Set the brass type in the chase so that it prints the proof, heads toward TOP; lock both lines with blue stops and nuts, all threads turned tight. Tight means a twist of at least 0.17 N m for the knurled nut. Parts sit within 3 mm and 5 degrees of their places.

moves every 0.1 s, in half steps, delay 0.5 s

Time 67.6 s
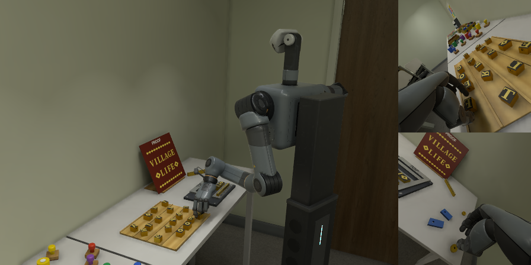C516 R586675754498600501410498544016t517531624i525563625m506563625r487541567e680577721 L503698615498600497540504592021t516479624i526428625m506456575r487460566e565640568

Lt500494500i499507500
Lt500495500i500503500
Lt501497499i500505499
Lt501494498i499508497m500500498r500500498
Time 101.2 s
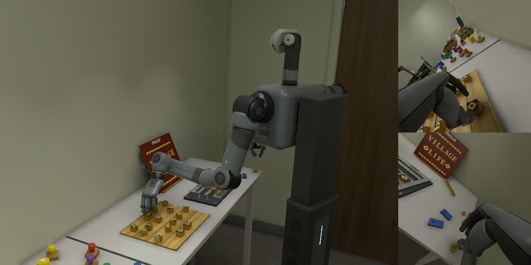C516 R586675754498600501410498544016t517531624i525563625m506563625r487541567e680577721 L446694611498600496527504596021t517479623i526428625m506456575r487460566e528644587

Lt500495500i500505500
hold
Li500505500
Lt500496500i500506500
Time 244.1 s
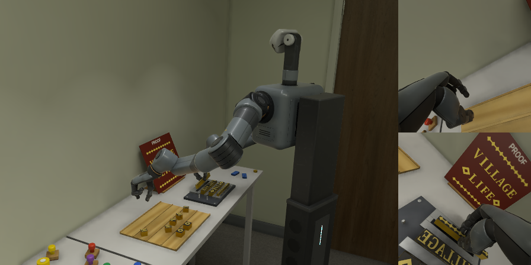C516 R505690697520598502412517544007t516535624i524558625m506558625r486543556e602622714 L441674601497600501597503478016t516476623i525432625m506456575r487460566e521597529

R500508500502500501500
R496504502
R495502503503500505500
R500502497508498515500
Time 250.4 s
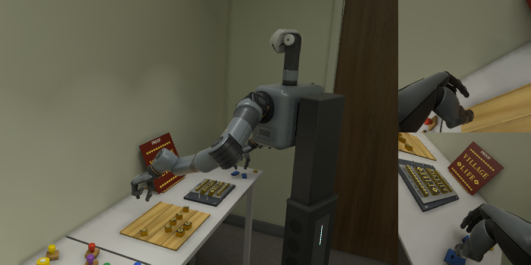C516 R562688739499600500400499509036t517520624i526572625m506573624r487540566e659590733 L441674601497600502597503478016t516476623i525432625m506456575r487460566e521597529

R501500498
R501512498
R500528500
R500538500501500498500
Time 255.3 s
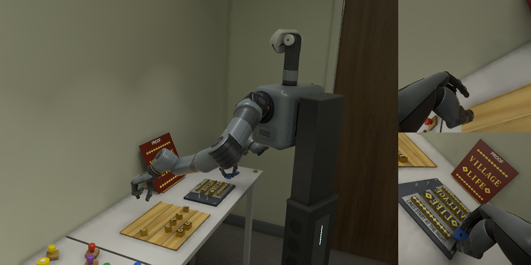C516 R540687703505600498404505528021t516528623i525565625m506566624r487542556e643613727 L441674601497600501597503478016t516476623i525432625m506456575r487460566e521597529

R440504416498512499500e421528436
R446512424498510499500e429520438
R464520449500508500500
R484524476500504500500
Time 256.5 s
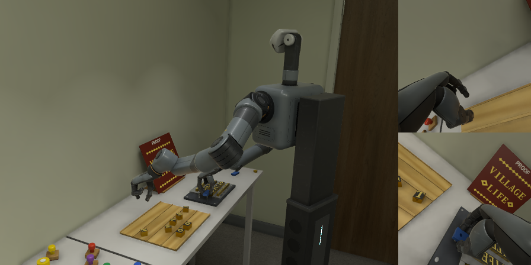C516 R510692661509599495412510546021t516528623i525565625m506566624r487542556e604632702 L441674601497600501597503478016t516476623i525432625m506456575r487460566e521597529

R502508501500502500500
R503506503
R505504504
hold
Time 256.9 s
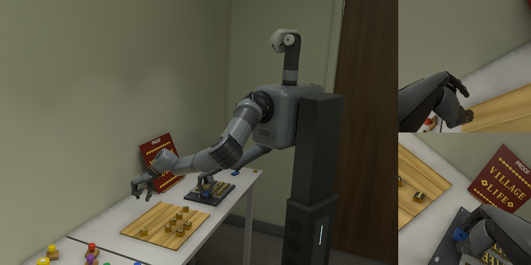C516 R511693661509599494412510547021t516528623i525565625m506566624r487542556e604632702 L441675601497600502597503478016t516476623i525432625m506456575r487460566e521597529

R502506501
R500510500
R500500500
hold
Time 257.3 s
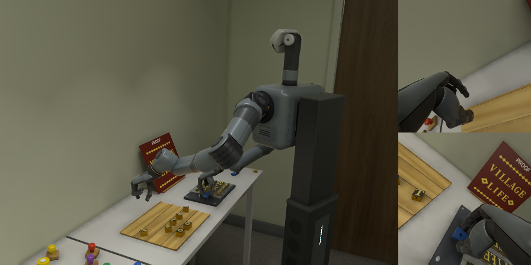C516 R511694662509599494413510548021t517527624i525565625m506565624r486543556e605633701 L441674601497600501597503478016t516476623i525432625m506456575r487460566e521597529

hold
hold
hold
hold
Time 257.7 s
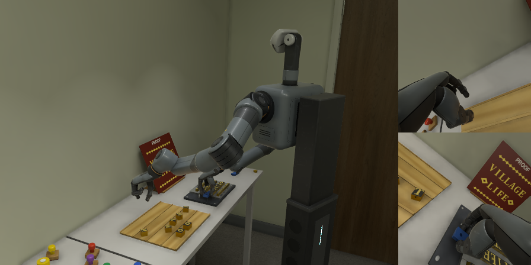C516 R511695662508599494413510548021t517527624i525565625m506565624r486543556e605633701 L441674601497600501597503478016t516476623i525432625m506456575r487460566e521597529

R500500500
hold
R502502501501498498500
R500502500
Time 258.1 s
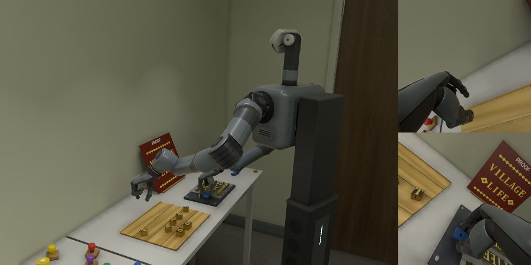C516 R511695662509599494413510548021t517527624i525565625m506565624r486543556e605633701 L441674601497600501597503478016t516476623i525432625m506456575r487460566e521597529

R498502499t501512497
R500500497
R501502496
R503504497
R504504498
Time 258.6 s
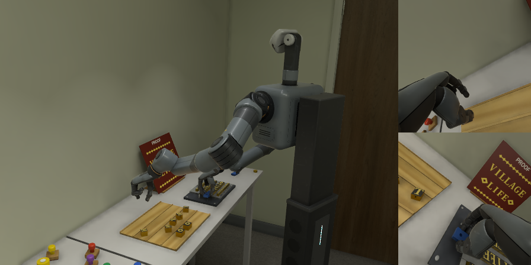C516 R511695662509599495413511548021t517527624i525565625m506565624r486543556e605633701 L441674601497600501597503478016t516476623i525432625m506456575r487460566e521597529

R504502501
R505504504
R502504504
R499502504
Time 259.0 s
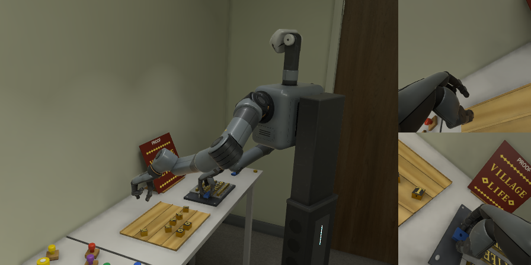C516 R511695662509599495413511547021t517527623i525565625m506565624r486543556e605633701 L441674601497600501597503478016t516476623i525432625m506456575r487460566e521597529

R496500502
R496502499
R495502496
R500502494
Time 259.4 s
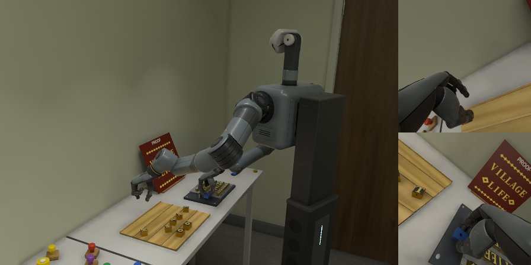C516 R512696662509599495413511547021t517527623i525565625m506565624r486543556e605633701 L441675601497600501597503478016t516476623i525432625m506456575r487460566e521597529

R503504497
R503504500
hold
hold
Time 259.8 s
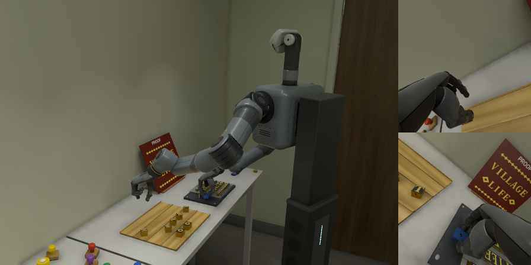C516 R511697662509599495413511547021t517527623i525565625m506565624r486543556e605633701 L441674601497600502597503478016t516476623i525432625m506456575r487460566e521597529

R502500501500498500500
R502500501498492499500
R500502500500490500500
R501504498503496505500
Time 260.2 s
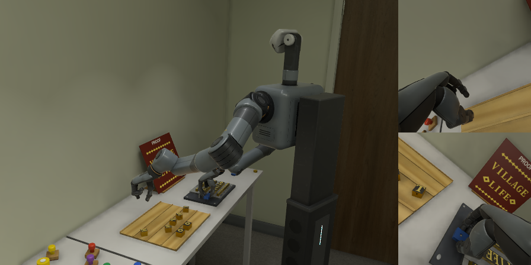C516 R512697662509599495413511547021t516527623i525565625m506565624r486543556e605633700 L441674601497600501597503478016t516476623i525432625m506456575r487460566e521597529

R504506498505504512500
R504508498506504515500
R504508498505500512500
R504508498505500507500
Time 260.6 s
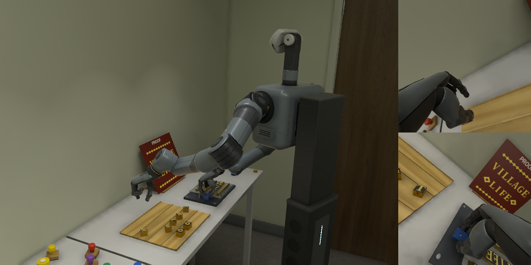C516 R512697662510599495411511545021t517527623i525565625m506565624r486543556e605633701 L441674601497600502597503478016t516476623i525432625m506456575r487460566e521597529

R501506498
R500504500500500500500
hold
hold
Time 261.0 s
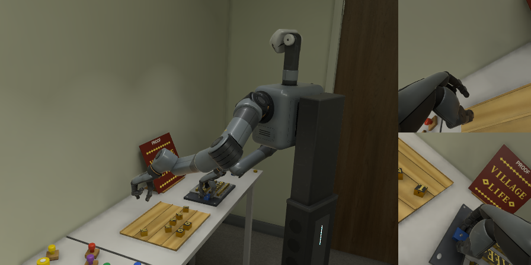C516 R512698662503600498411503545021t517527623i525565625m506565624r486543556e607634701 L441674601497600502597503478016t516476623i525432625m506456575r487460566e521597529

R500500500
hold
hold
hold
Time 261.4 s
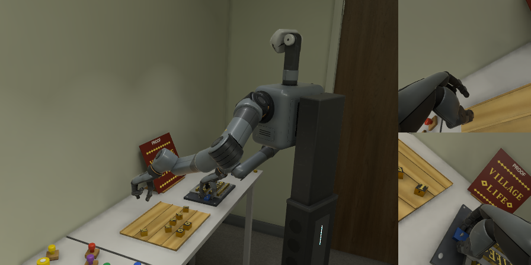C516 R512699662499600500411500545021t516527623i525565625m506566624r486543556e608634700 L441674601497600501597503478016t516476623i525432625m506456575r487460566e521597529

Rt502510498i500494499m500496499
Rt501504500i500498500m500499500
Rt500499500i500501500m500501500
Rt500499500m500501500
Rt500498500i500502500m500502500
Rt500498500i500502500m500502500
Rt500497500i500503500m500502500
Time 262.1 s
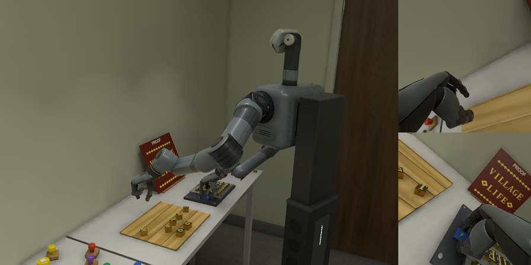C516 R512699662500600500411500545022t516527623i525565625m506566624r486543556e608634701 L441674601497600502597503478016t516476623i525432625m506456575r487460566e521597529

hold
Ri500502500
Ri500502500
Rt501499500
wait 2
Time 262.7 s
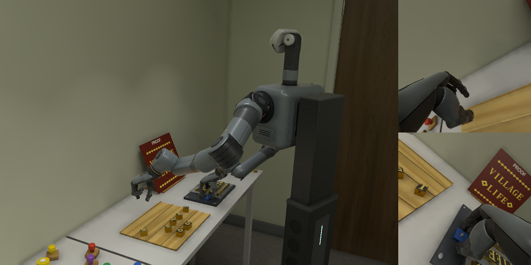C516 R512699662500600500411500545028t516524624i525568625m506569624r486543556e608634701 L441674601497600501597503478016t516476623i525432625m506456575r487460566e521597529

hold
R502486501t500499499i500500499
R503470505i500499499
R510450522500502500500t500501500i500501500r500499504
R521440544t500498501i500504501m500503500r500499505
R533458570500504500500m500504500r500499505e543478552
R540484589500506500500i500502500r500499505e556476555
R545498598r500499505e564474551
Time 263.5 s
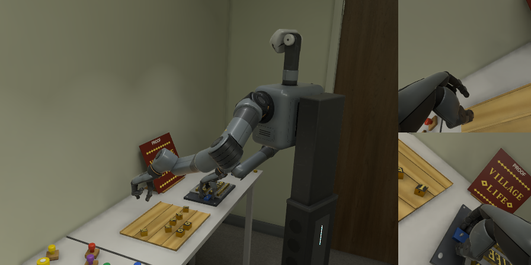C516 R512698662500600500411500545031t517522623i526570625m506569624r486543556e608634701 L441674601497600502597503478016t516476623i525432625m506456575r487460566e521597529

R547500597498504499500r500499504e566472545
R547500597498506499500r500499503e565468541
R547502597500506500500e563464537
R546500598500504500500
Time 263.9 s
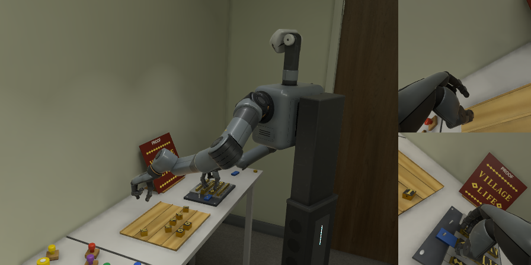C516 R516688671499600500411499546035t517521624i526573625m506571624r487542561e614631709 L441674601497600502597503478016t516476623i525432625m506456575r487460566e521597529

R546500598500504500500
R546500598500506500500
R547502597500506500500e549458523
R547500597501504498500
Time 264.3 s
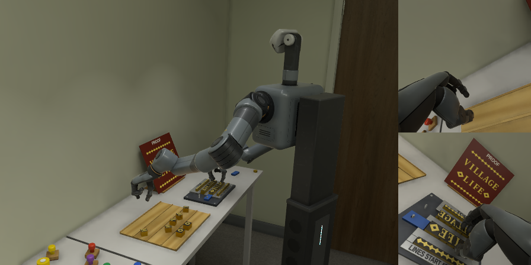C516 R526687692500600499413500550037t517520624i526573625m506573624r487540566e629625719 L441674601497600502597503478016t516476623i525432625m506456575r487460566e521597529

R546500598501504498500
R546500598500506500500
R547502597500506500500
R543504591500504500500e524464509
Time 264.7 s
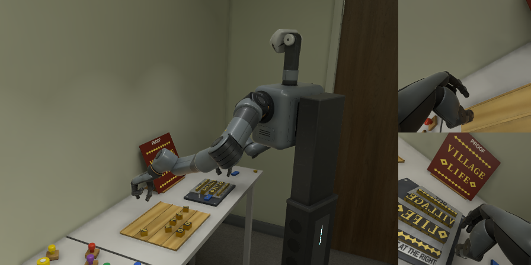C516 R536687713499600499415500553037t517520624i526573625m506573624r487540567e642617725 L441674601497600501597503478016t516476623i525432625m506456575r487460566e521597529

R540510580500504500500e516470509
R525518555
R514524527
R505516509
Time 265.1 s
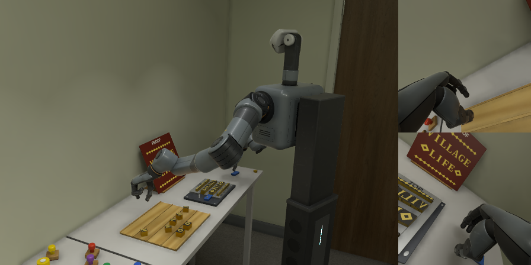C516 R546687734500600500417500556037t517520624i526573625m506573624r487540567e651608728 L441674601497600502597503478016t516476623i525432625m506456575r487460566e521597529

hold
hold
hold
R500514497498502499500
